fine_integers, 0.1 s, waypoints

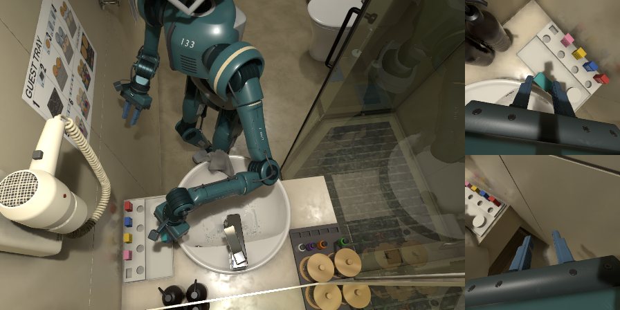R 369 -41 982, 66 14 -74, 20 -98 -1, 35. L 507 411 983, 42 1 -91, 3 -100 0, 34. Base. Camera 458 640 1912, -29 -30 -91, -76 64 3
36871,-4135,98186,-28409,-2896,-11052,3516,50734,41092,98305,-30650,-481,-6778,3365,0,0,0

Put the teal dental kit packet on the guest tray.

36882,-4145,98136,-28430,-2886,-10986,3516,44058,41325,98219,-30752,154,-7132,3089,7,-10,-4
